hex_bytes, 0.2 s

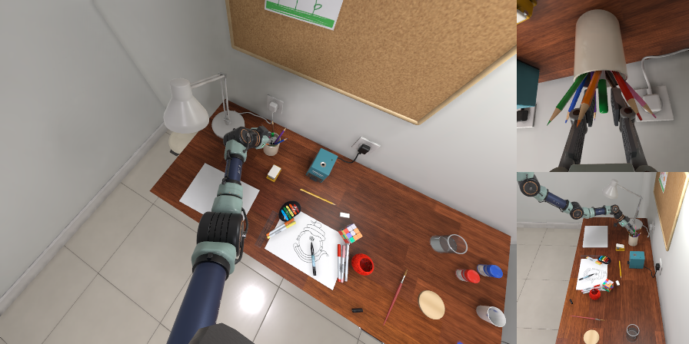R 52 702 435, 51 71 49, -66 -4 75, 22. Base. Camera 1580, 0 93 36, 100 0 0

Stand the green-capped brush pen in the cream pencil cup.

7DC805717800800800C5B800800800
